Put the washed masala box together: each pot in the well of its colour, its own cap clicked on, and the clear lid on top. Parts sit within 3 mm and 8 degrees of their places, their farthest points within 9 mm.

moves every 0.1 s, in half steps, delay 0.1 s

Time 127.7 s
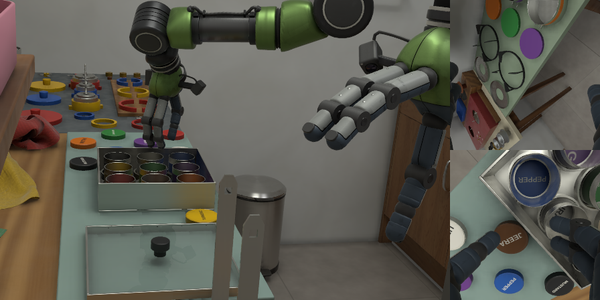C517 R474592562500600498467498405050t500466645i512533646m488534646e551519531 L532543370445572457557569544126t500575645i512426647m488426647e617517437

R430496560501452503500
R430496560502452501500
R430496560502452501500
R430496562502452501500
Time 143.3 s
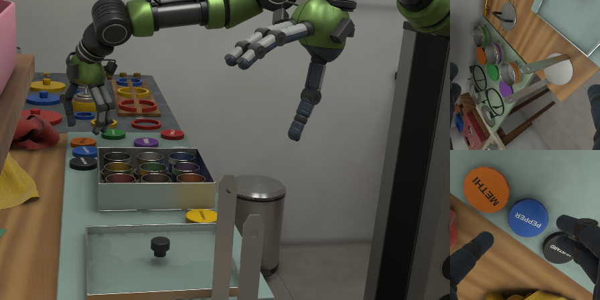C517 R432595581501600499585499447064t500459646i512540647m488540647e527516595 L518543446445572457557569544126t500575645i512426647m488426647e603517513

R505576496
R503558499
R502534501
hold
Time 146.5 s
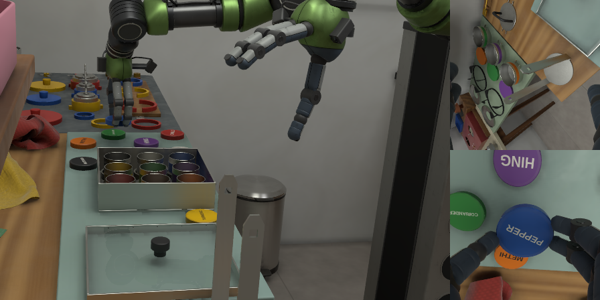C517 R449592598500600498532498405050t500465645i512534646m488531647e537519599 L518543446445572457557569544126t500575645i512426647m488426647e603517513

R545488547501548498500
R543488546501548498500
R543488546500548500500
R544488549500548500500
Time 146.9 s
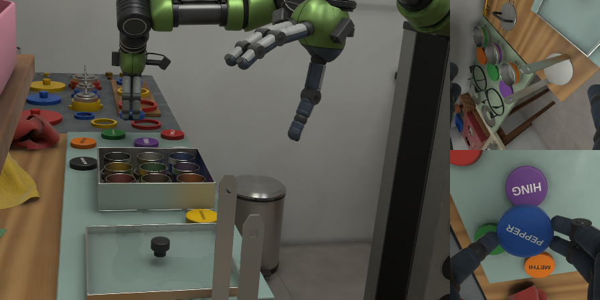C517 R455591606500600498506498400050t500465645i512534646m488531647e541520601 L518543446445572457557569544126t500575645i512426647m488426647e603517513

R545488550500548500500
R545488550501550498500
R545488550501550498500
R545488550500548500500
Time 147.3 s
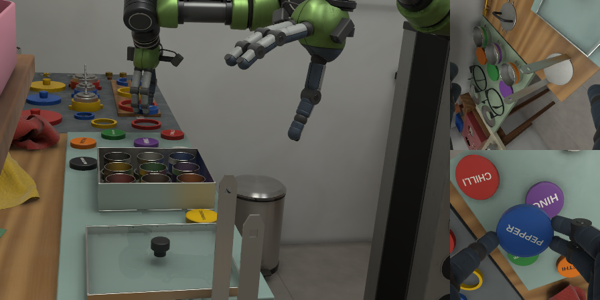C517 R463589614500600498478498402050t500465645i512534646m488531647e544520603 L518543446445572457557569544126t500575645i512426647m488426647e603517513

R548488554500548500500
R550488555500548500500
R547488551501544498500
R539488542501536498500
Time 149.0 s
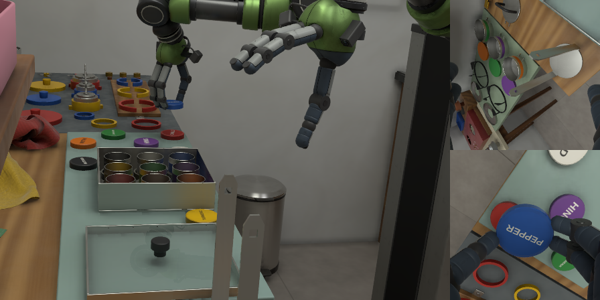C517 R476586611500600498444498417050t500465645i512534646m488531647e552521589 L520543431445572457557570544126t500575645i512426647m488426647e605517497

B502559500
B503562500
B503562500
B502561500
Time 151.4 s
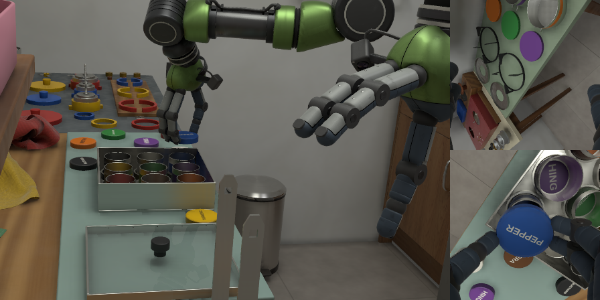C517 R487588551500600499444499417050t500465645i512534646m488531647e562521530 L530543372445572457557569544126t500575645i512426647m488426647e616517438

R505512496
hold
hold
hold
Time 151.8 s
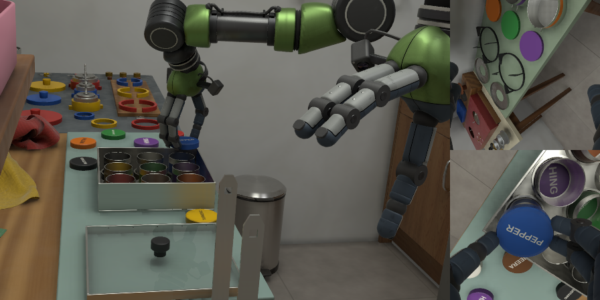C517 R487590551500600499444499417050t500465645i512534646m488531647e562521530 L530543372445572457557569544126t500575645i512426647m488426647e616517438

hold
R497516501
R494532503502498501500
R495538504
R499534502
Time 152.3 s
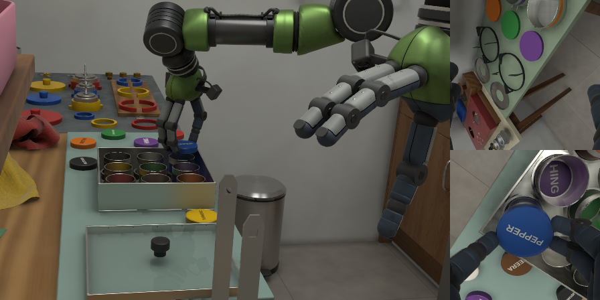C517 R486593551500600499444499417050t500465645i512534646m488531647e561521530 L530543372445572457557569544126t500575645i512426647m488426647e616517438

R502522501
hold
hold
hold
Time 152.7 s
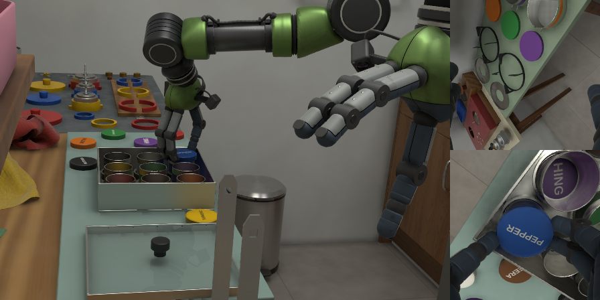C517 R486596551499600499444499417050t500466645i512534647m488532647e560521530 L530543372445572457557569544126t500575645i512426647m488426647e616517438

hold
R500500500t500507499i500494499m500494499
Rt500499500i500499500m500499500
Rt500498500i500501500m500501500
R500496500t500497500i500502500m500502500
R502490501i500502500m500502500
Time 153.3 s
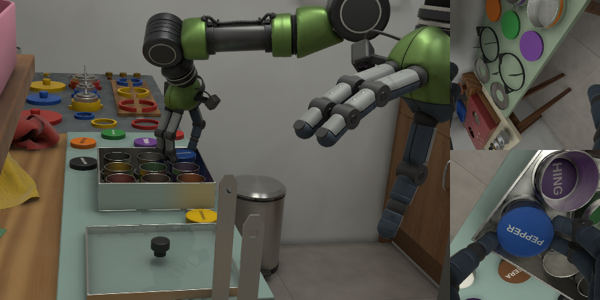C517 R486596551499600499444499417053t500464645i512535647m488534647e560521530 L530543372445572457557569544126t500575645i512426647m488426647e616517438

R502482501
R502468501t500498500i500501500
R503458504t500498500
R503466520500492500500t500499500m500502500
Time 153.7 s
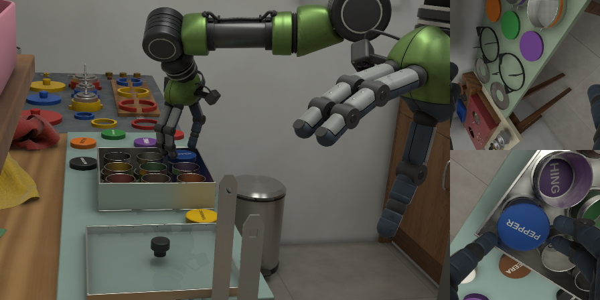C517 R486592551499600499444499417057t500462645i512537647m488535647e561521530 L530543372445572457557569544126t500575645i512426647m488426647e616517438

R501480539500482500500
R499494564500468500500
R498500579500458500500t500500501
R497502588500452500500
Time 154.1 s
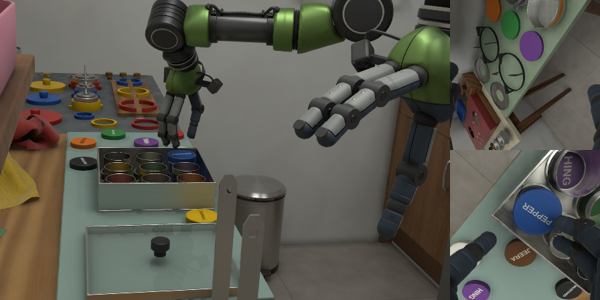C517 R485590560500600499457499410058t500462645i512537647m488536647e562521531 L530543372445572457557569544126t500575645i512426647m488426647e616517438

R497504588500450500500
R497504588502450501500
R497502588502450501500
R499502589502450501500
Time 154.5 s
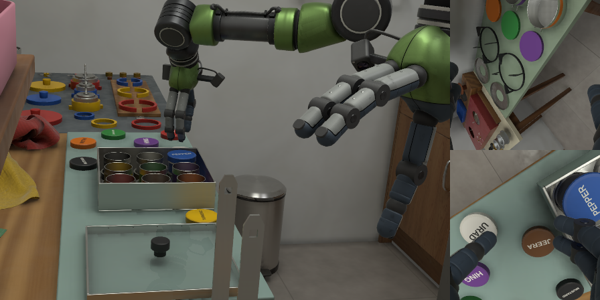C517 R485591574500600498484498401058t500462646i512537647m488536647e563521532 L530543372445572457557569544126t500575645i512426647m488426647e616517438

R499502589502452501500
R499502581502458501500
R499502568502466501500
R501500544502478501500
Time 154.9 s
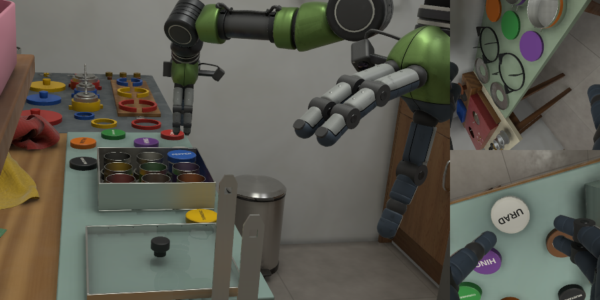C517 R484591586501600498506498400058t500462646i512537647m488536647e562521533 L530543372445572457557569544126t500575645i512426647m488426647e616517438

R502500522
hold
hold
hold
hold
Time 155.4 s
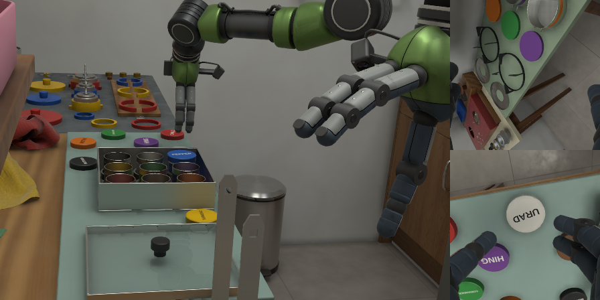C517 R484592590501600498513498401058t500462646i512537647m488536647e562521534 L530543372445572457557569544126t500575645i512426647m488426647e616517438

hold
R501520498t500497500i500503500m500504500
R501542498
R501566498501498503500
R501574498
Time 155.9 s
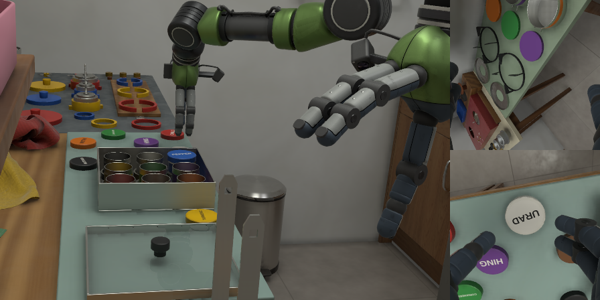C517 R484594590501600498513498401062t500460646i512539647m488539647e561521534 L530543372445572457557569544126t500575645i512426647m488426647e616517438

R503568499
R503554499500500500500
R503532499
hold
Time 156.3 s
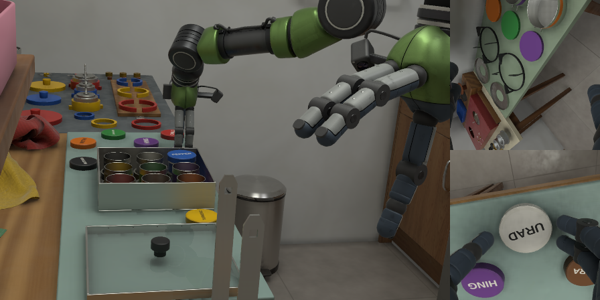C517 R484606590500600499514499401064t500459646i512540647m488540647e559520535 L530543372445572457557569544126t500575645i512426647m488426647e616517438

hold
hold
hold
Rt500504500i500496500m500496500
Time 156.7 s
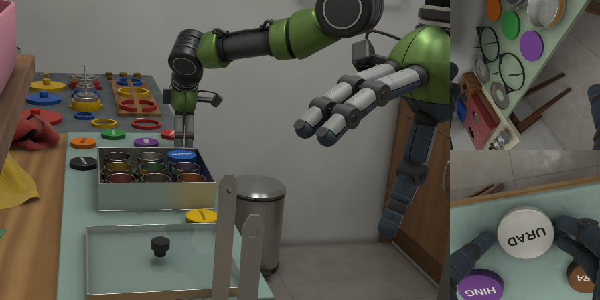C517 R484607590500600499514499401064t500459646i512540647m488540647e558520536 L531543372445572457557569544126t500575645i512426647m488426647e616517438

Rt500505500i500495500m500495500
Ri500495500
R503502499t500505500i500495500m500495500
Rt500505500i500495500m500495500
Rt500505500i500495500m500495500
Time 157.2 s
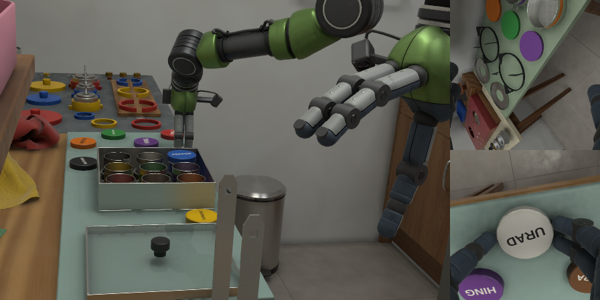C517 R484607590500600499514499401055t500462646i512534647m488535647e558520536 L530543372445572457557569544126t500575645i512426647m488426647e616517438

Rt500501500i500500499m500494500
Rt500502500i500498500m500498500
Rt500508499i500494499m500495499
Rt500514497i500489498m500491498
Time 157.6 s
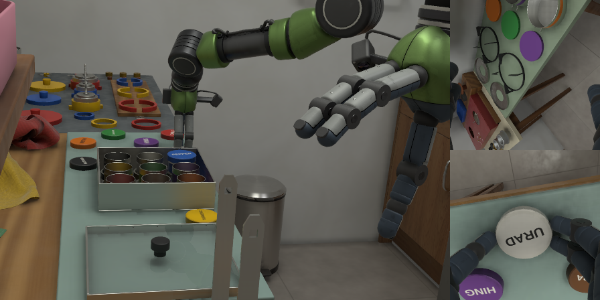C517 R484607590500600499514499401053t500463646i512533647m488533647e558520536 L531543372445572457557569544126t500575645i512426647m488426647e616517438

R503500499t500516497i500489498m500489498
R501478498t500516497i500488498m500489498
R500454496500498500500
R496428482500488500500m500488498
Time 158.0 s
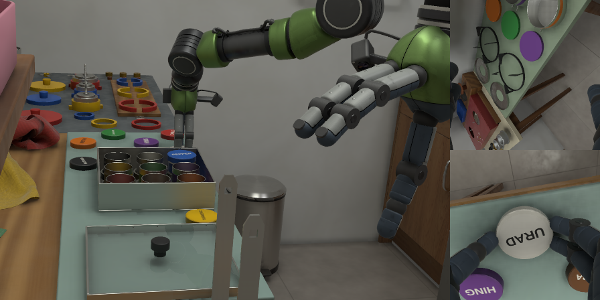C517 R484605590500600499514499401050t500465645i512532646m488532647e559520535 L530543372445572457557569544126t500575645i512426647m488426647e616517438

R492420464500474500500
R487430445500462500500
R481448430500454500500
R479468422498452499500
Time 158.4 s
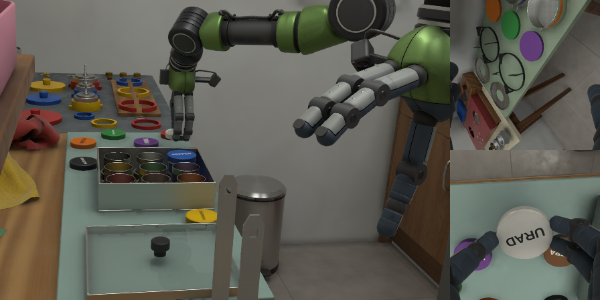C517 R482594584500600499528499404050t500465645i512532647m488532647e563521533 L530543372445572457557569544126t500575645i512426647m488426647e616517438

R475482420498452499500
R475490420498452499500
R475494420499452502500
R477494421499452502500
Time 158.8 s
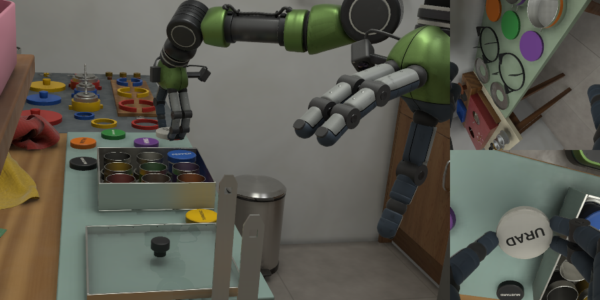C517 R477591569501600499556498417050t500465645i512532647m488532647e568521530 L530543372445572457557569544126t500575645i512426647m488426647e616517438

R478494419499452502500
R477492417499452502500
R476492416499454502500
R477494426500460500500
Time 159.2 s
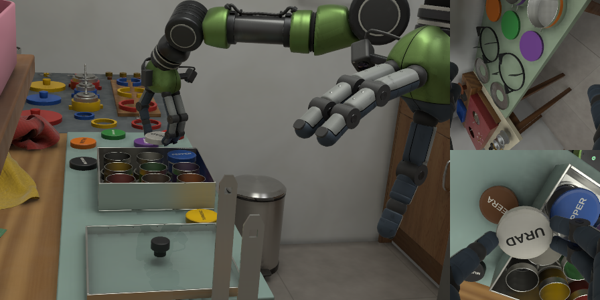C517 R473590556501600499576499435050t500465645i512532647m488532647e570521529 L530543372445572457557569544126t500575645i512426647m488426647e616517438

R481496439498468499500
R489496462498480499500
R495498479
hold
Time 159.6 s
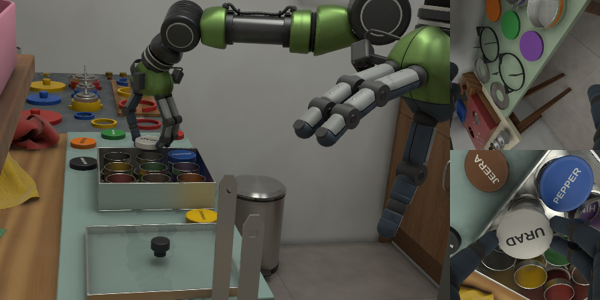C517 R470590548502600499584498446050t500465645i512532647m488532647e569521529 L530543372445572457557569544126t500575645i512426647m488426647e616517438

hold
hold
R504514500499500502500
R507530499501498503500
R509538500
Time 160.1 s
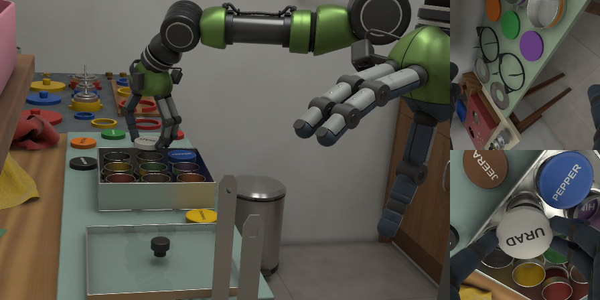C517 R470591548501600499585498447050t500465645i512532647m488532647e569521529 L530543372445572457557569544126t500575645i512426647m488426647e616517438

R504532500
R504520500
R502510501
hold
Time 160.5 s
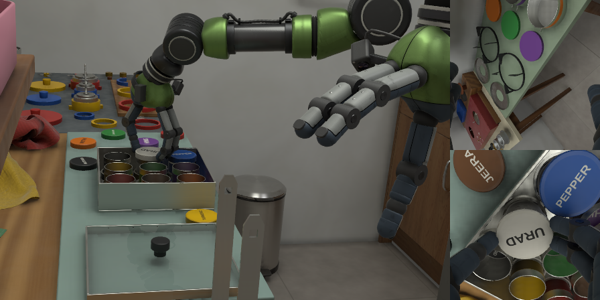C517 R471596548501600499585499447050t500465645i512532647m488532647e569521529 L530543372445572457557569544126t500575645i512426647m488426647e616517438

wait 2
Rt500511498i500491498m500491498
Rt500504500i500497500m500497500
Rt500499500i500501500m500501500
R503498499t500498500i500502500m500502500
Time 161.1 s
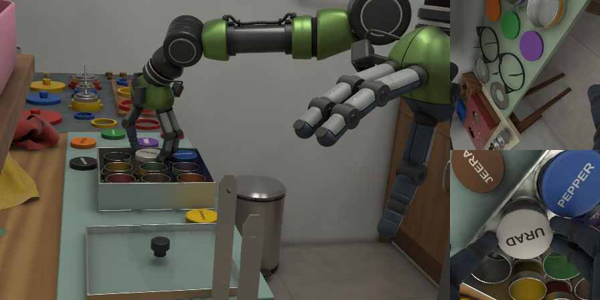C517 R471596548501600499585499447051t500464645i512533647m488532647e569521529 L530543372445572457557569544126t500575645i512426647m488426647e616517438

Rt500498500i500503500m500503500
hold
Rt500499500
Rt500501500
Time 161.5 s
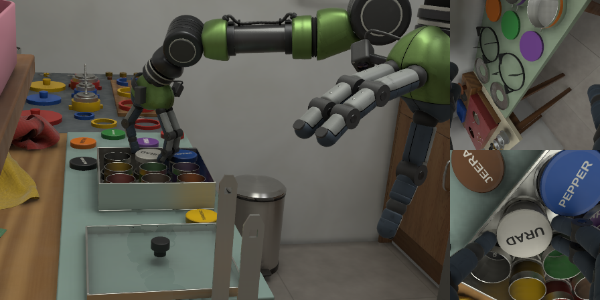C517 R471596548501600499585499447056t500462645i512535647m488535647e569521529 L530543372445572457557569544126t500575645i512426647m488426647e616517438

R502498501t500501500
R502492501i500502500
R502482501
R503466499i500501500
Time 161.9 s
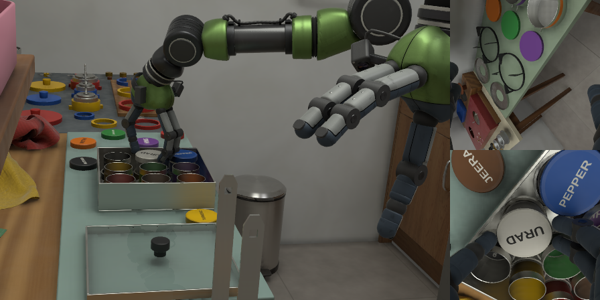C517 R471596548501600499585499447056t500462645i512536647m488536647e569521529 L530543372445572457557569544126t500575645i512426647m488426647e616517438

R500456500
R486462497m500502500
R466474491
R440484485
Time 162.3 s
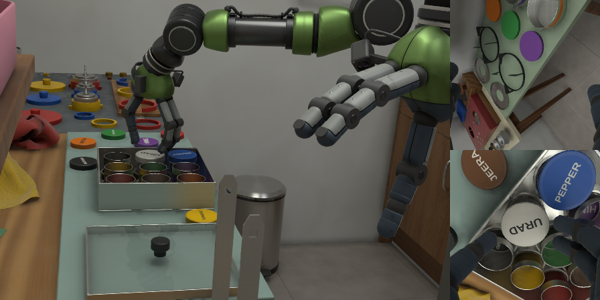C517 R470590548501600499585499447057t500462645i512536647m488536647e569521529 L531543372445572457557569544126t500575645i512426647m488426647e616517438

R421488482500502500500
R423490483
R437492486
R460494489
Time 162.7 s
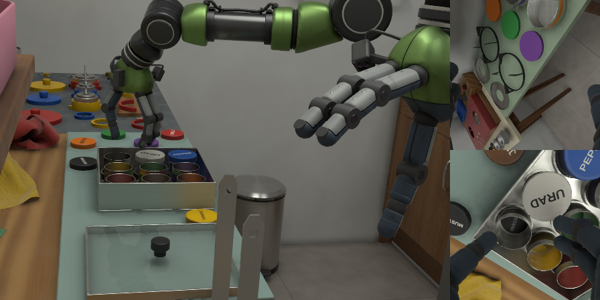C517 R458588545501600500585499447057t500462645i512536647m488537647e557520530 L530543372445572457557569544126t500575645i512426647m488426647e616517438

R482494495500500500500
hold
Rt500499500
hold
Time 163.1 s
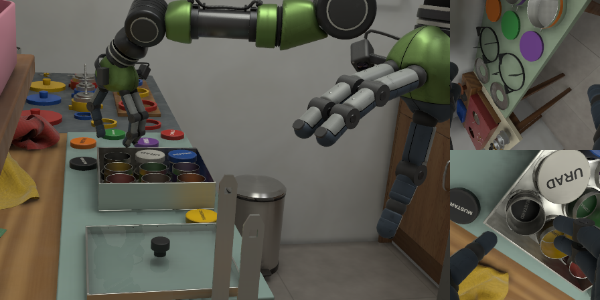C517 R454588544501600500585499447057t500462645i512536647m488537647e554520530 L530543372445572457557569544126t500575645i512426647m488426647e616517438

hold
B500498500
B500490500
B499479500
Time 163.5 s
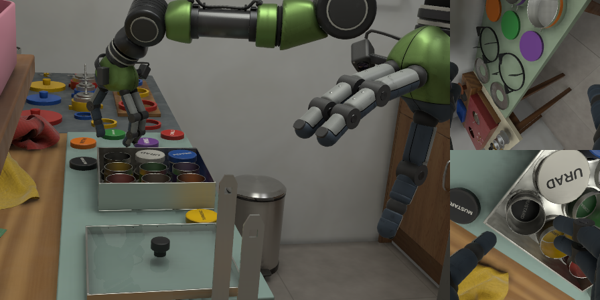C517 R454588545501600500585499447058t500462645i512536647m488537647e554520532 L530543372445572457557569544126t500575645i512426647m488426647e616517440

B499469500
B498460500
B498451500
B498445500
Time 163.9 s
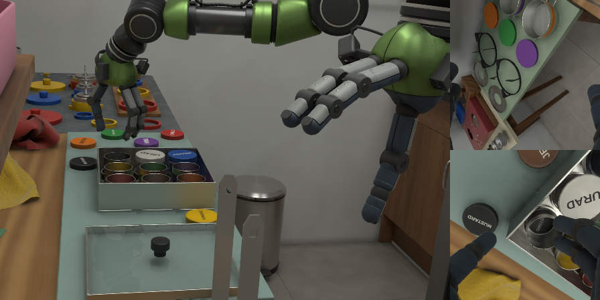C517 R452587556501600500585499447058t500462645i512536647m488537647e552520542 L528543384445572457557569544126t500575645i512426647m488426647e614517451

B498441500
B498439500
B498439500
B498441500
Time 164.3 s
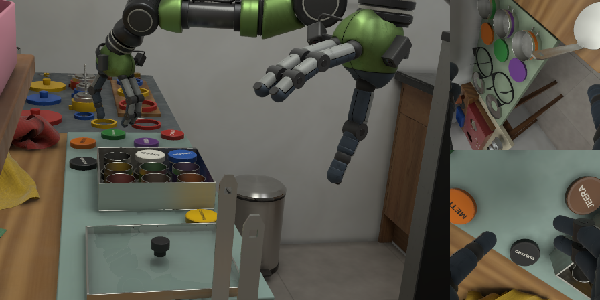C517 R447588585501600499585499447058t500462645i512536647m488537647e546520574 L523543413445572457557569544126t500575645i512426647m488426647e608517482

B498444500
B498449500
B498456500
B499465500
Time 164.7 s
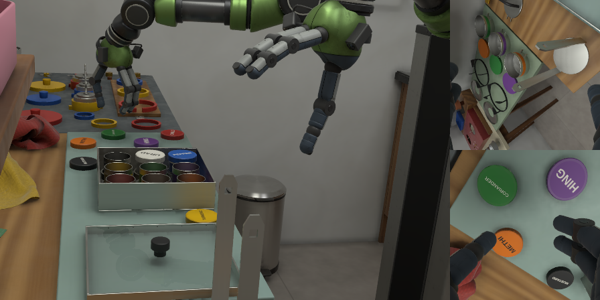C517 R443588609501600499585499447058t500462645i512536647m488537647e543520596 L519542437445572457557570544126t500575645i512426647m488426647e604517504

B499475500
B499486500
hold
hold
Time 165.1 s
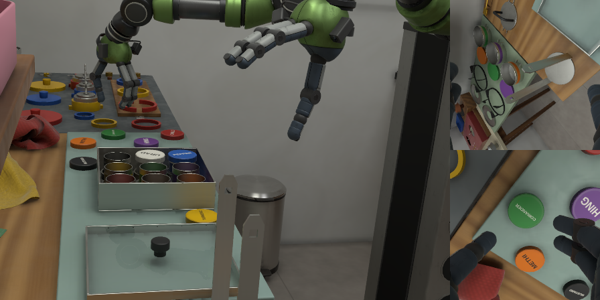C517 R441588618501600499585499447058t500462645i512536647m488537647e542520603 L517543446446572457557570544126t500575645i512426647m488426647e603517511

hold
hold
hold
hold
